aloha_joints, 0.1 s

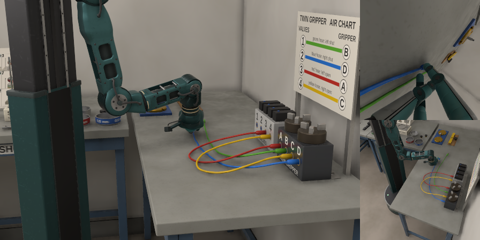R joints -51 3 99 11 -95 -57, 231 380 21, -28 75 -60, -20 57 80, 31, tips 0 35 135, 15 9 162, -16 9 162. Torso joints 722. Base. Camera 909 -1158 526, -41 87 -27, 90 43 -1
[-0.891, 0.056, 1.721, 0.196, -1.659, -1.000, 0.21, 0.000, 0.035, 0.135, 0.015, 0.009, 0.162, -0.016, 0.009, 0.162, 0.722, 0.000, 0.000, 0.000]

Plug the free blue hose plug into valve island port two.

[-0.892, 0.055, 1.692, 0.195, -1.628, -1.006, 0.21, 0.000, 0.036, 0.135, 0.016, 0.009, 0.162, -0.016, 0.009, 0.161, 0.722, 0.000, 0.000, 0.000]
